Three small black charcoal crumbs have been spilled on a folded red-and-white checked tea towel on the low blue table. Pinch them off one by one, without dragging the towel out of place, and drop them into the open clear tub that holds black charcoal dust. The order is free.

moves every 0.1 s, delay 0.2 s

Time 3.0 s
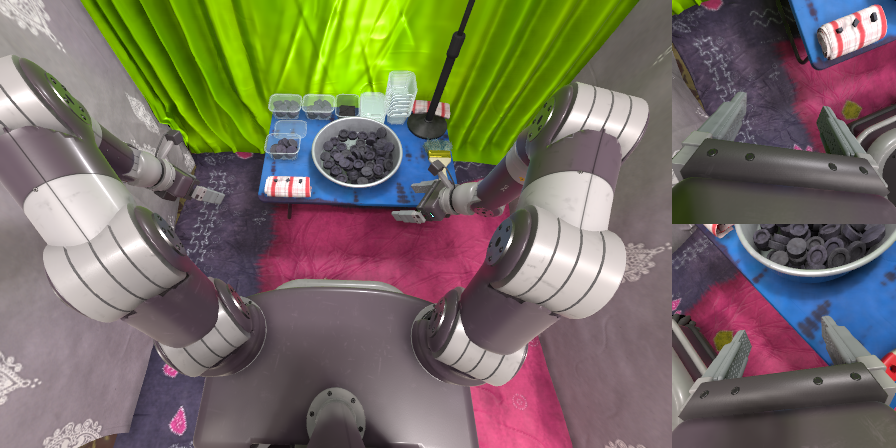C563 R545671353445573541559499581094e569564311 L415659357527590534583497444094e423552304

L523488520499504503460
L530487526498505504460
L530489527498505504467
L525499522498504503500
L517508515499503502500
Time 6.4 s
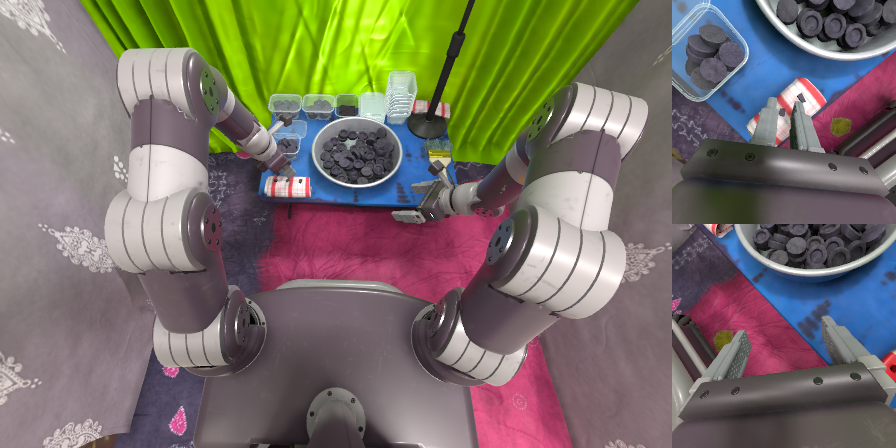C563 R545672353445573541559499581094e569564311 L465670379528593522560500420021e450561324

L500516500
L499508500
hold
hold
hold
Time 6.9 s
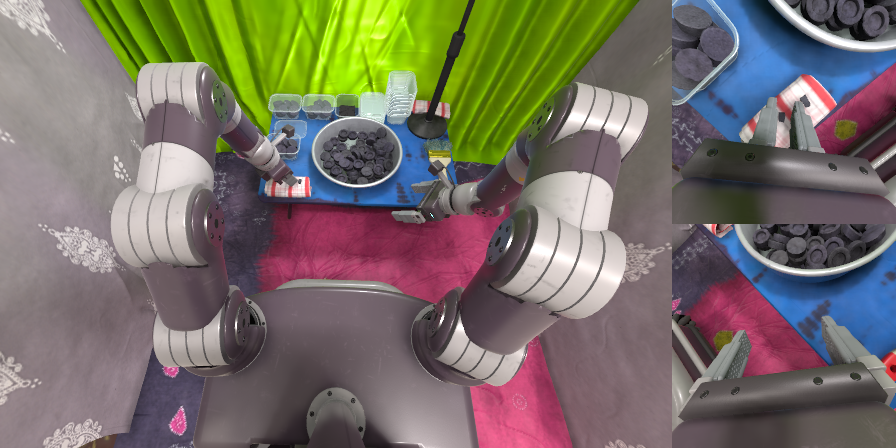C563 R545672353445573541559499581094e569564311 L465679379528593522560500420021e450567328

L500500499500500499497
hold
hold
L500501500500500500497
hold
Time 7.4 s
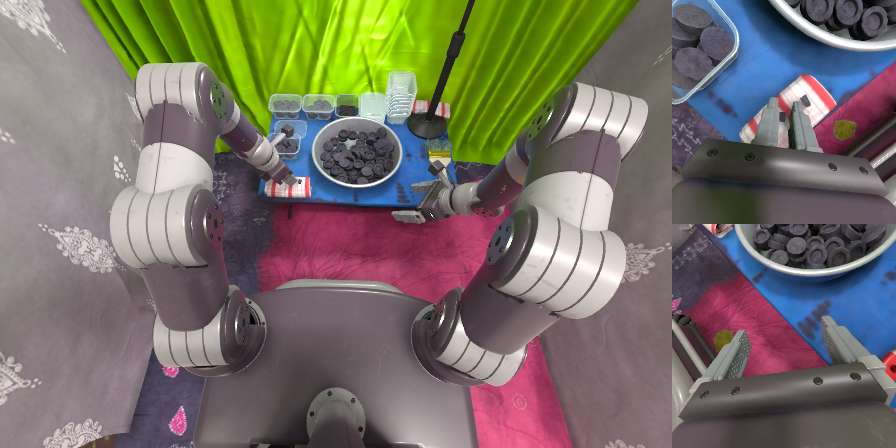C563 R545672353445573541559499581094e569564311 L465678378529593522560499420018e450567328

L500501499500500500497
hold
L500501500500500500497
hold
L500501500500500500497
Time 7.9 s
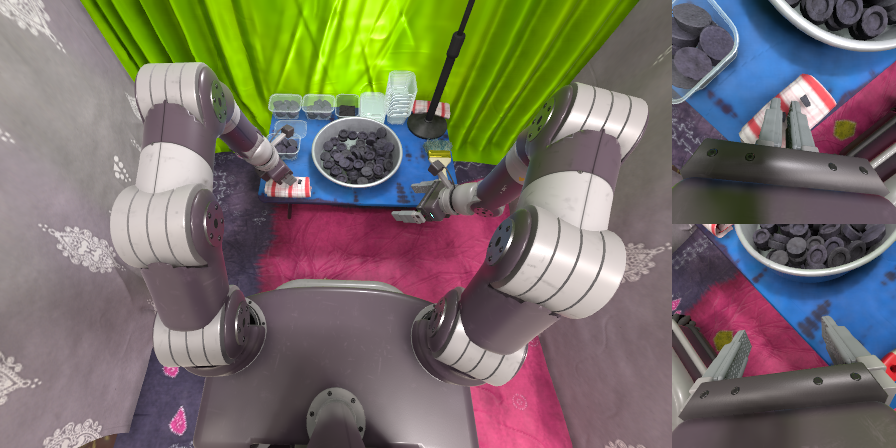C563 R545672353445573541559499581094e569564311 L465679378529593521561499420008e450567328

hold
hold
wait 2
L500494499
L500486499
L500477500
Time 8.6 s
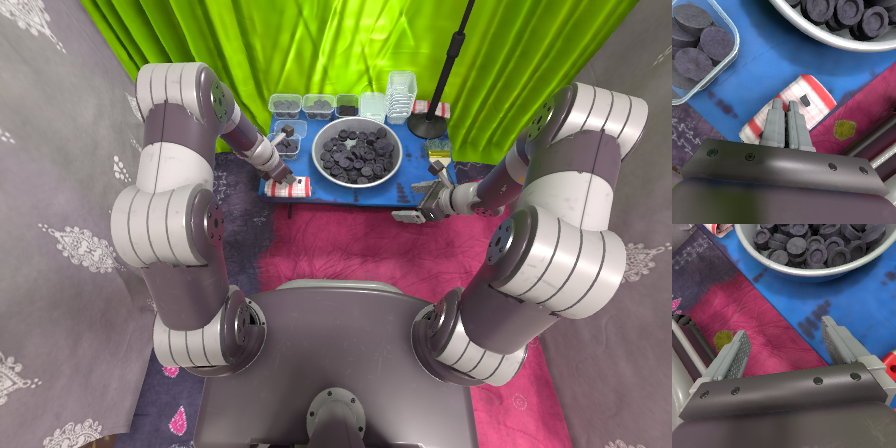C563 R545672353445573541559499581094e569564311 L465679379529593521561499420007e450568328

L500473500
L500481499
hold
hold
hold
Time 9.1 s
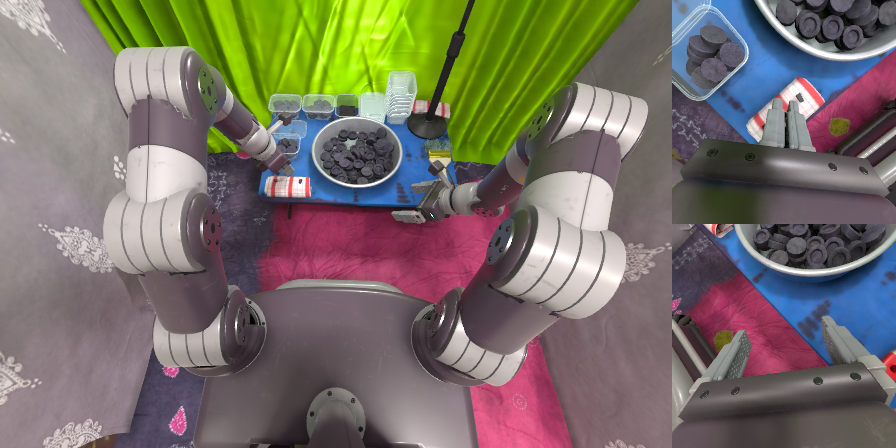C563 R545672353445573541559499581094e569564311 L465668378529593522561500420007e450560324

L510491514503498498500
L519482529506495496500
L525481537507494494500
L528486542507493493500
L529490544508493493500
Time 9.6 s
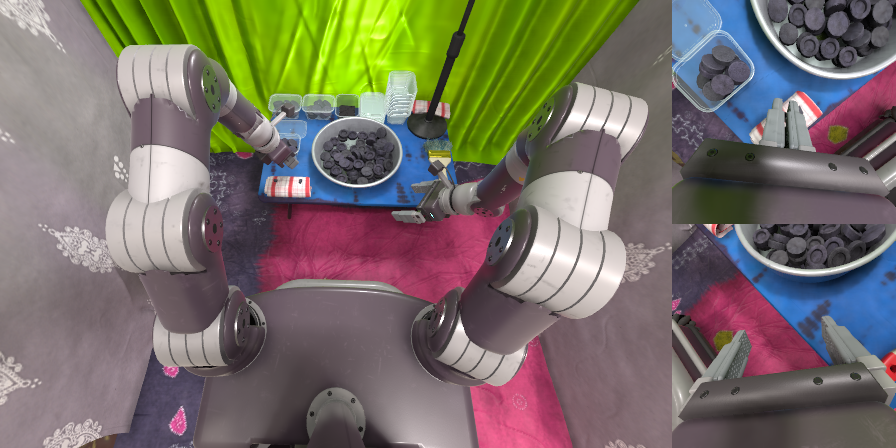C563 R545672353445573541559499581094e569564311 L469664385531592526563501423007e452559324

L530493545508493493500
L531495546508493493500
L530498547509492493500
L530500546509492494500
L530503546509493493500
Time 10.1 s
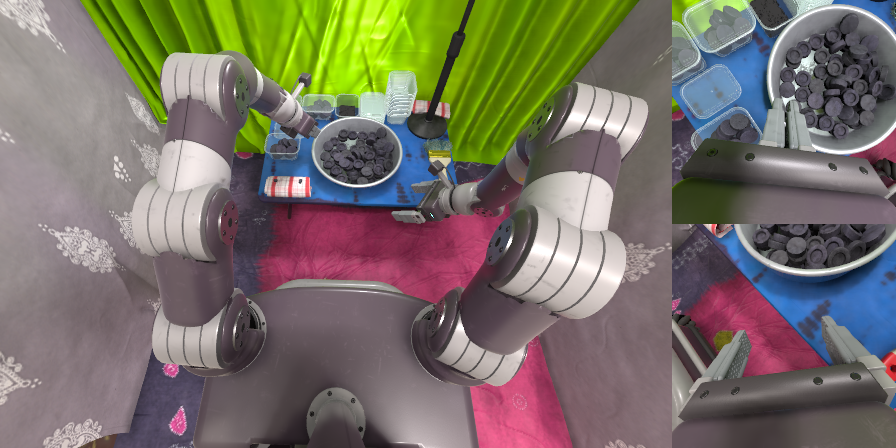C563 R545672353445573541559499581094e569564311 L485659408537583541573502431007e458567331

L529506546509493493500
L529510545509492493500
L528516544509492493500
L526520540508493493500
L519522530507494495500
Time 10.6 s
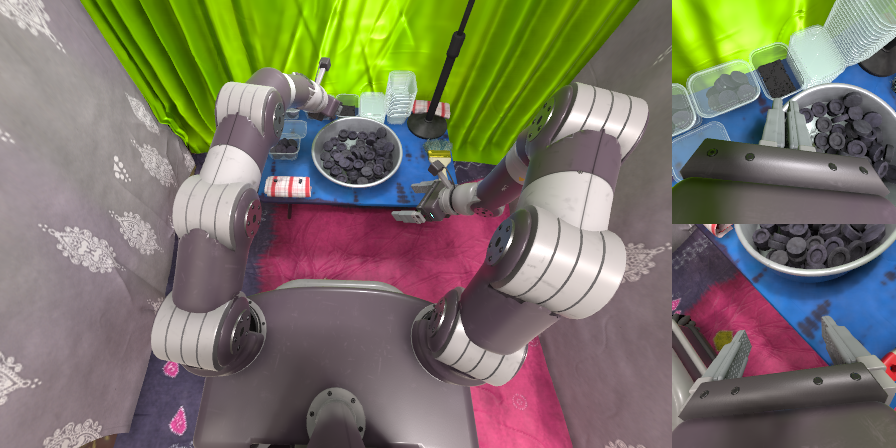C563 R546673354445573540558499582094e570565313 L501662433539571558582502443007e468587340

L512519519506495496500
L505512510
L501505504
hold
L500501500
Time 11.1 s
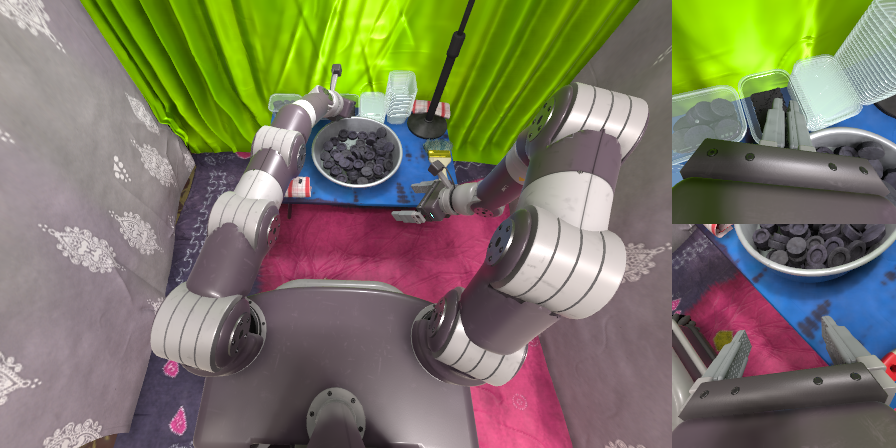C563 R546673354445573540558499582094e570565313 L510672446538563568587500451007e473612343

L500501500501500500515
hold
hold
hold
hold
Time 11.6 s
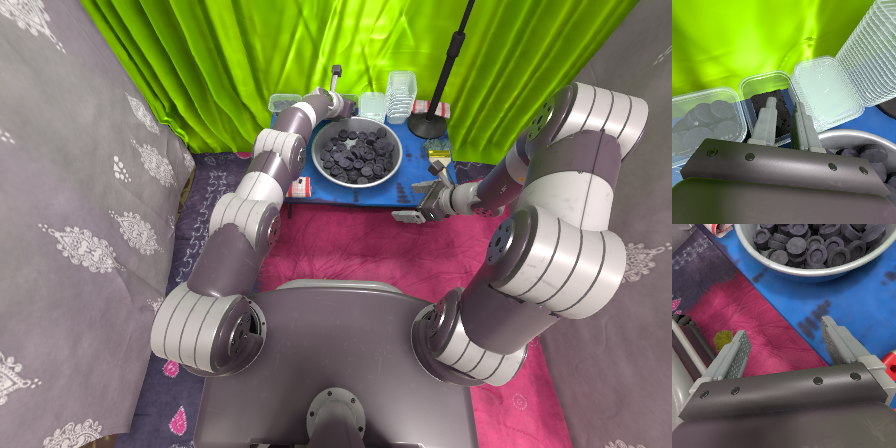C563 R546673354445573540558499582094e570565313 L510672447538562569587500451022e473613344

hold
hold
hold
L494488488497499501500
L487477476494498503500
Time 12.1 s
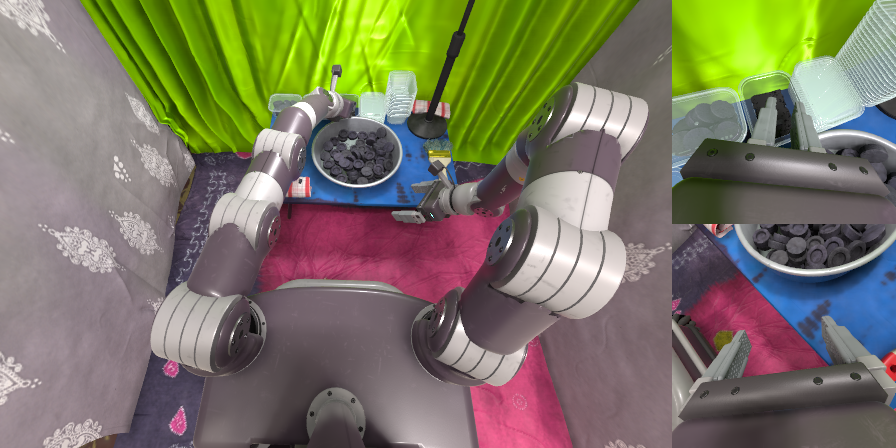C563 R546673354445573540558499582094e570565313 L510672447538562569587500451022e473613344

L481474465492498504500
L477483457490498504500
L475488453490497504500
L474493451490497504500
L473497451490498505500
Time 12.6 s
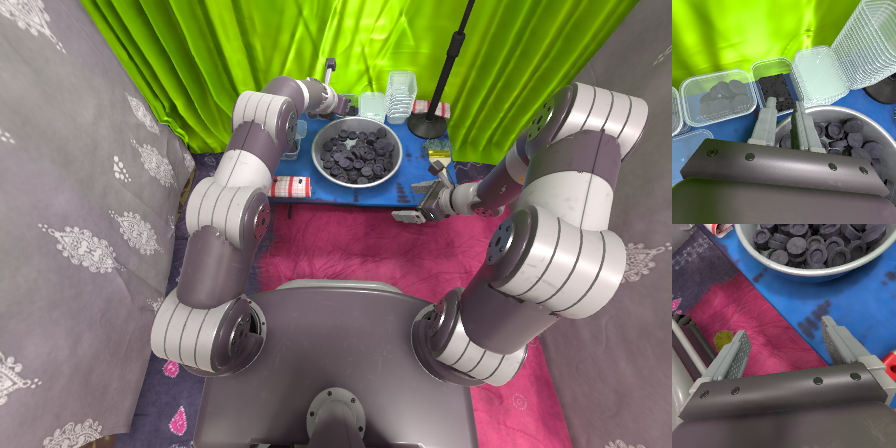C563 R546673354445573540558499582094e570566313 L503662434533570563589499454022e471586339

L473501451490498505500
L474504450490498504500
L474507450490498504500
L473510451490497505500
L473513451490497505500
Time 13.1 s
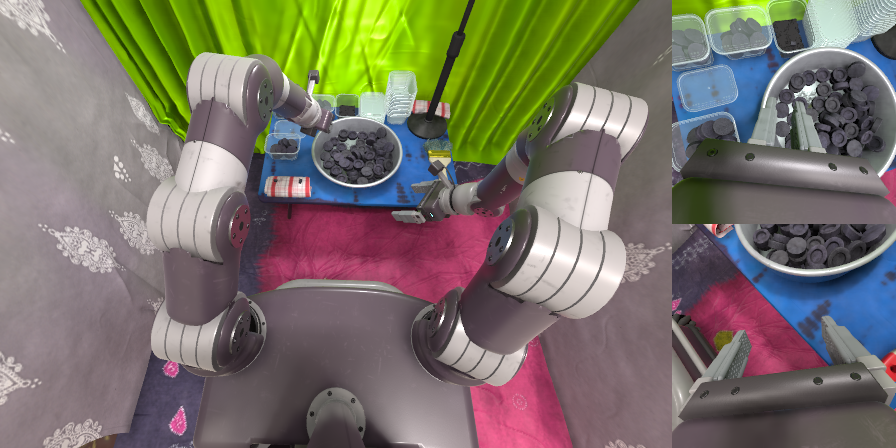C563 R545672353445573541559499581094e569564311 L490659409526582552590499457022e465565329

L475519453490498504500
L477523456491498504500
L481524466492498504500
L488521477494498503500
L494515488
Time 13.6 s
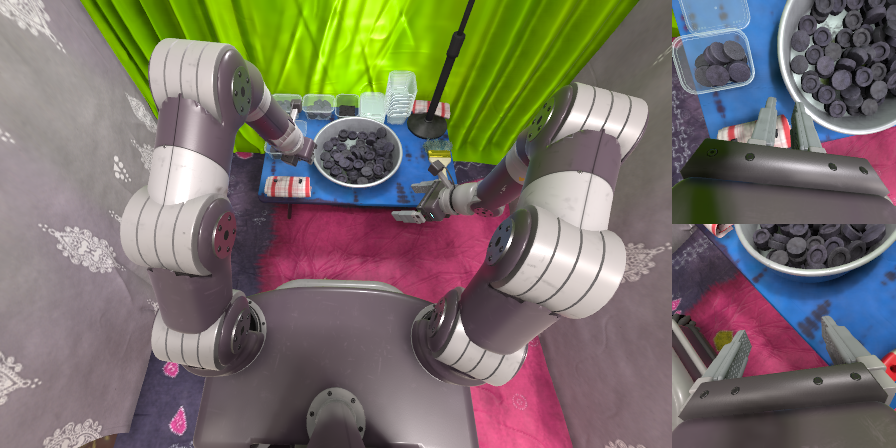C563 R545672353445573541559499581094e569564311 L477666385517591539592499462022e461557322

hold
hold
hold
hold
hold
